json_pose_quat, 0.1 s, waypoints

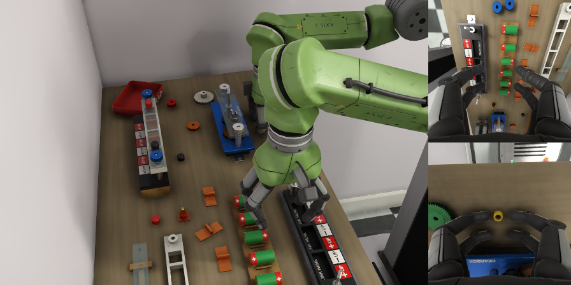R 339 -230 -2, 0 1 -100, 0 100 1, 27, tips 19 -22 130, 18 21 131, -18 20 130, -18 -20 131. L 421 166 150, -1 0 -100, 100 1 -1, 56, tips 18 36 147, 18 -36 147, -18 -36 147, -18 36 147. Base. Camera 587 585 683, -11 -74 -66, -98 17 -3
{"right": {"position": [0.339, -0.230, -0.002], "rotation": [0.001, -0.001, -1.000, -0.003], "gripper": 0.027, "thumb": [0.019, -0.022, 0.130], "index": [0.018, 0.021, 0.131], "middle": [-0.018, 0.020, 0.130], "ring": [-0.018, -0.020, 0.131]}, "left": {"position": [0.421, 0.166, 0.150], "rotation": [0.001, -0.705, -0.709, 0.003], "gripper": 0.056, "thumb": [0.018, 0.036, 0.147], "index": [0.018, -0.036, 0.147], "middle": [-0.018, -0.036, 0.147], "ring": [-0.018, 0.036, 0.147]}, "base": [0.000, 0.000, 0.000]}

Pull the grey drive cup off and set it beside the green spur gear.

{"right": {"rotation": [-0.001, 0.007, -1.000, -0.003], "gripper": 0.028, "middle": [-0.018, 0.021, 0.130], "ring": [-0.018, -0.021, 0.131]}, "left": {"position": [0.421, 0.165, 0.151]}, "base": [-0.001, 0.000, 0.000]}
